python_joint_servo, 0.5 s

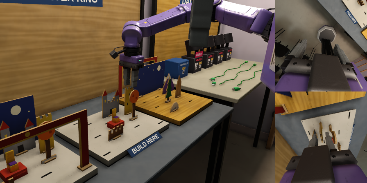R joints 109 39 53 78 86 83 -55, 594 -277 983, 0 0 -100, -88 48 -1, 30. L joints 151 56 62 119 88 120 -164, 370 210 1240, 0 0 -100, 0 -100 0, 94. Torso joints 820. Base. Camera 395 660 1283, 17 -93 -33, -98 -19 4
right.servo_j([1.900, 0.685, 0.929, 1.354, 1.507, 1.449, -0.962])
right.gripper.move(0.030)
left.servo_j([2.640, 0.986, 1.079, 2.080, 1.537, 2.100, -2.864])
left.gripper.move(0.094)
torso.move(0.820)
base.move(0.000, 0.000, 0.000)

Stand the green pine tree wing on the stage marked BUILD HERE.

right.servo_j([2.160, 1.061, 0.822, 1.735, 1.345, 1.573, -0.922])
left.servo_j([2.642, 0.985, 1.079, 2.077, 1.537, 2.104, -2.868])
torso.move(0.818)
